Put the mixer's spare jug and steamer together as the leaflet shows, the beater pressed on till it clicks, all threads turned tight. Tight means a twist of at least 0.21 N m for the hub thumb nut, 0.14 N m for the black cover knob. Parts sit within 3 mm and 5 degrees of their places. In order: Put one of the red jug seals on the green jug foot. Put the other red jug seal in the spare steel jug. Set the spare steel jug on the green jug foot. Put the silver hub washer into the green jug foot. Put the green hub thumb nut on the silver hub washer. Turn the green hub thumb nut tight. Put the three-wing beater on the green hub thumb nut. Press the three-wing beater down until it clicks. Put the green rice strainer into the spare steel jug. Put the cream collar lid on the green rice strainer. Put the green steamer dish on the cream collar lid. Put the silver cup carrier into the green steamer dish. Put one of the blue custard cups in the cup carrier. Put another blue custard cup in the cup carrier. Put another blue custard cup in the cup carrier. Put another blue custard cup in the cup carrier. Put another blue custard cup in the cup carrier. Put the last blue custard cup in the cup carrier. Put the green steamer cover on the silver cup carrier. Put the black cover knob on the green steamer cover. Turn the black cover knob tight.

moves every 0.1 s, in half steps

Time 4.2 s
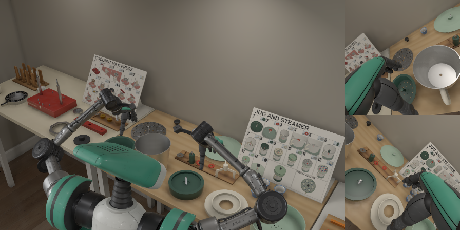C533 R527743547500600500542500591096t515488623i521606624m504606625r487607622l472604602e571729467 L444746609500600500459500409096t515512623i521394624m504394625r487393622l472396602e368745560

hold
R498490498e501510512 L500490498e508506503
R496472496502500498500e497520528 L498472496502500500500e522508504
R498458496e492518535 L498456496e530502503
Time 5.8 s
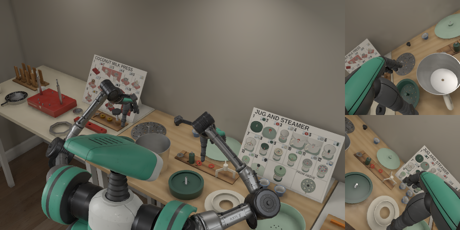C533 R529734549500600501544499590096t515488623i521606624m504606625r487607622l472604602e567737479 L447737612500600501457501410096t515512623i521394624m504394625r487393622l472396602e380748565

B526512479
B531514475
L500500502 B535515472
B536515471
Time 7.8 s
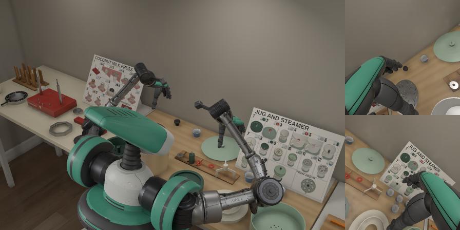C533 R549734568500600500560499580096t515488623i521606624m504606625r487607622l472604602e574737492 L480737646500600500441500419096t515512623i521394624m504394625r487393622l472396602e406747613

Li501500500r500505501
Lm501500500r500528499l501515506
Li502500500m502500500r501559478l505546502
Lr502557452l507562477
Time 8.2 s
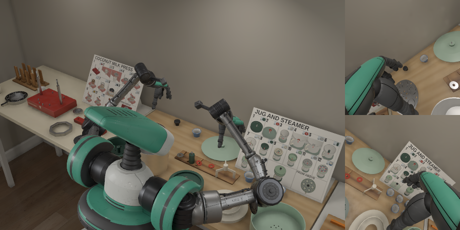C533 R549734568500600500560499580096t515488623i521606624m504606625r487607622l472604602e574737492 L480737646500600500441500419096t515512623i523395624m505394625r487443609l475432608e406747613

Lr503531449l505544453
Ll502515461
Ll500500480
hold
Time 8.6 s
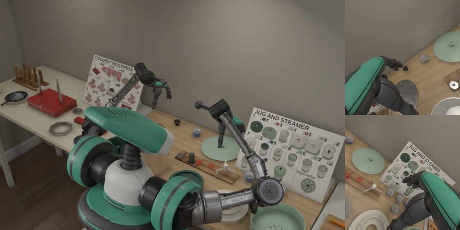C533 R549734568500600500560499580096t515488623i521606624m504606625r487607622l472604602e574737492 L480737646500600500441500419096t515512623i523394624m506394625r490460567l478461561e406747613

Lr500500499l501500498
Ri498500500m500487500r500495501 Ll501500499
Ri496500500m500461491r500472499l501485506
Ri495500500m501444468r501441477l505454502
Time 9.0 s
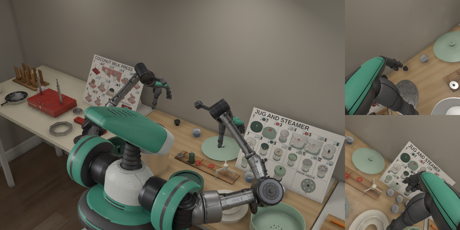C533 R549734568500600500560499580088t515488623i518605624m504576620r487585622l473593607e574737492 L480737646500600500441500419096t515512623i523394624m506394625r490460566l479461560e406747613

Rm502456454r502443452l507438477
Ri498500500m502480462r504470449l505456453
Rl502485461
Rl501500480
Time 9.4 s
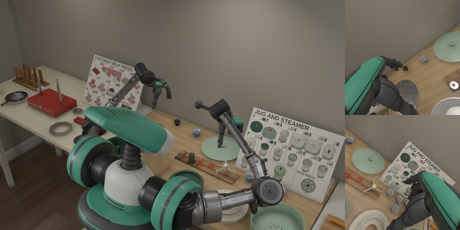C533 R549734568500600500560499580072t515488623i515605624m506544575r490540567l478539564e574737492 L480737646500600500441500419096t515512623i523394624m506394625r490460566l479461560e406747613

Rm500500498
R497504506t500504501i500496501r500500499l501500497 L500506496498500502500t500496501i500507501m500504500
R494518519500496500500t500510502i500490502e500496500 L502518484493500505500t500490501i500513501m500510500e492494499
R490536539500490500500t500512501i500488501e500490496 L503534472487500511500t500489501i501514500m500512500e488488501
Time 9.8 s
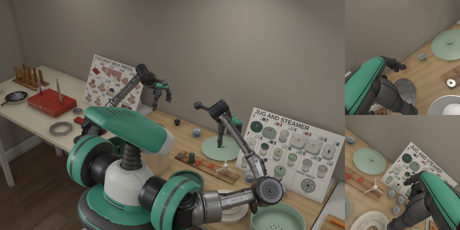C533 R548736571500600500558500581061t515495625i515598626m506544574r490540566l479539560e573737492 L481740644498600497441496419087t515505624i523405625m506401625r490460566l479461560e406747613

R484552557500482500500t500511499i500487495e500492500 L504546462478500516500t500487500i501511500m500512500e490482501
R481564568500474500500t500509495i500489491e496510516 L504556460474502519500t500488500i500512500m500512500e496482502
R480570576502468500500t500510489i501489484e493526527 L506558464472502521500t500488500i500513500m500512500e500480502
R480572578502466502500t501512484i501489487 L505562470469500523500t500487500i500512500m500512500e504482502
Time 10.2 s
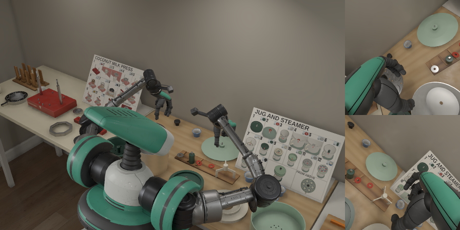C533 R544749585500600500542500591037t516510617i516580612m506544574r490540566l479539560e573738495 L481752635484596479443473423056t515490624i524422625m506417625r490460566l479461560e404744613

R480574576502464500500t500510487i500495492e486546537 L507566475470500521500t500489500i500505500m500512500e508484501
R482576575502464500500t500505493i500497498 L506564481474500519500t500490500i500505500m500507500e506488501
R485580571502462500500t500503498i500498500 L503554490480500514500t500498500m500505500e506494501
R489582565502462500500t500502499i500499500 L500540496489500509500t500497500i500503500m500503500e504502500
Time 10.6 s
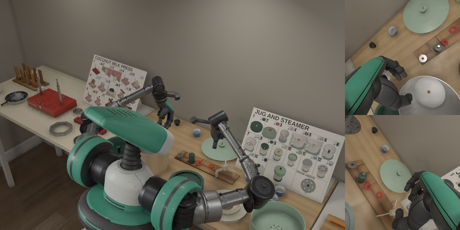C533 R541765600500600499517501599027t516518607i516575608m506544574r490540566l479539560e570747503 L482764632472588463447453429038t515480624i524428625m506427625r490460566l479461560e406741613

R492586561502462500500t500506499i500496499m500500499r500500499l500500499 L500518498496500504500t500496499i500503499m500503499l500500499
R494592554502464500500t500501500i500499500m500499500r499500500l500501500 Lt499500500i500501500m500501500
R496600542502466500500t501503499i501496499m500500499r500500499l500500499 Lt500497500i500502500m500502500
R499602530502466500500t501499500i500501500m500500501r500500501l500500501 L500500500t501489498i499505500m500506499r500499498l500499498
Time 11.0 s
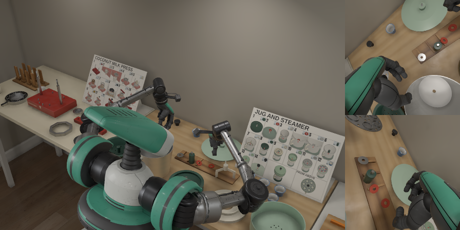C533 R540785610500600499492501600021t517522606i517572607m506544573r490540565l479539559e566755507 L482765631471588462448452429032t515477624i524430625m506430625r490460566l478461559e406742613

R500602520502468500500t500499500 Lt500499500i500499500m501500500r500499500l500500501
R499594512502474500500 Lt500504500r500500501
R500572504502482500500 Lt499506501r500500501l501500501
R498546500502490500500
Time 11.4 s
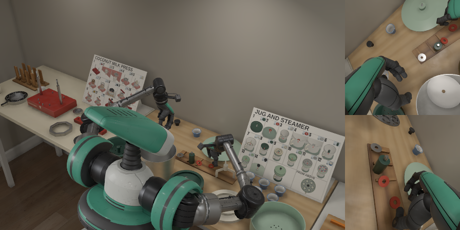C533 R540802613500600500475500597024t516520606i517574607m506544575r490540566l478539560e563763507 L482765631472588462448452429034t515477624i524429625m507429625r490460566l479461560e406742613

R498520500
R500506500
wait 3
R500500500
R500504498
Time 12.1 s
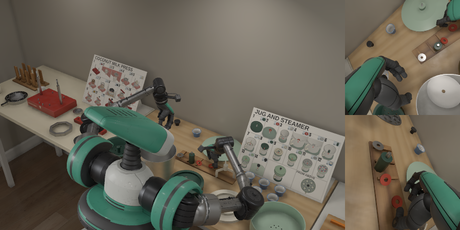C533 R540803613500600500475500597024t516520606i517574607m506544575r490540566l478539560e563764507 L482765631472588462448452429034t515478624i524429625m507429625r490460566l479461560e406742613

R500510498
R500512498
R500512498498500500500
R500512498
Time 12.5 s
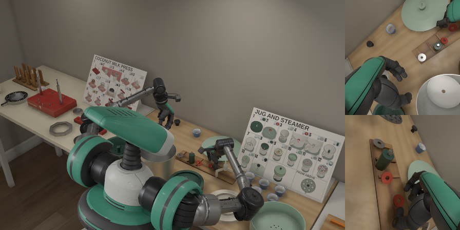C533 R540806612500600500475500597024t516520606i517574607m506544575r490540566l478539560e562765507 L482765631472588462448452429034t515478624i524429625m507429625r490460566l479461560e406742613

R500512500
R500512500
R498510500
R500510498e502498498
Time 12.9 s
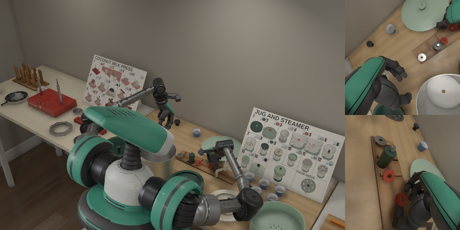C533 R540808612500600499475501597024t516520606i517574607m506544575r490540566l478539560e562766507 L482765631472588462448452429034t515478624i524429625m507429625r490460566l479461560e406742613

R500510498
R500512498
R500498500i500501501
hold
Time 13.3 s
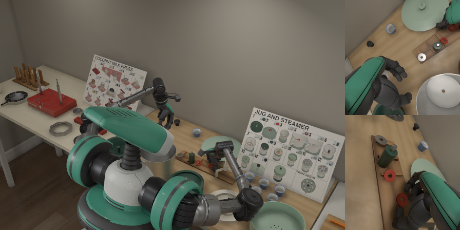C533 R540809612500600500475500597024t516520606i517574607m506544575r490540566l478539560e562766507 L482765631472588462448453429034t515478624i524429625m507429625r490460566l479461560e406742613

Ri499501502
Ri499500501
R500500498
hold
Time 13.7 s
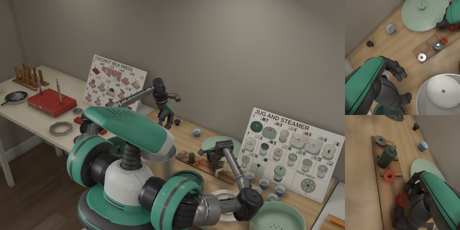C533 R540808612500600500475500597024t516520606i516574608m506544575r490540566l478539560e562766507 L482765631472588462448452429034t515478624i524429625m507429625r490460566l479461560e406742613

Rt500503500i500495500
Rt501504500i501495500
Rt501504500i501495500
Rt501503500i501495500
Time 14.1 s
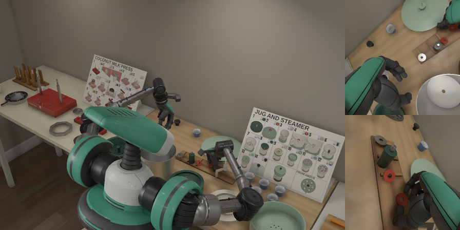C533 R540808612500600500475500597018t517524606i517569608m506544575r490540566l478539560e562766507 L482765631472588462448452429034t515478624i524429625m507429625r490460566l479461560e406742613

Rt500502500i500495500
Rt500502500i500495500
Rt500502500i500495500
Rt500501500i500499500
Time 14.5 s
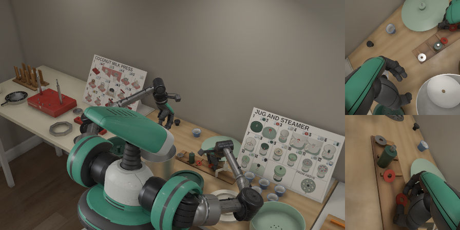C533 R540808612500600500475500597014t517526607i517565608m506544575r490540566l478539560e562766507 L482765631472588462448452429034t515478624i524429625m507429625r490460566l479461560e406742613

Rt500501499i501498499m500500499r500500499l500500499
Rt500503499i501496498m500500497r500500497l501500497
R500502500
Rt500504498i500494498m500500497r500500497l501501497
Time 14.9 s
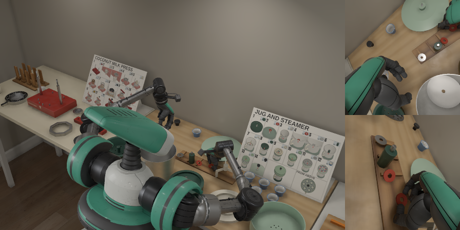C533 R540809612500600499475501597013t517527606i518565608m506544572r490540564l479539557e562766507 L482765631472588462448452429034t515478624i524429625m507429625r490460566l479461560e406742613

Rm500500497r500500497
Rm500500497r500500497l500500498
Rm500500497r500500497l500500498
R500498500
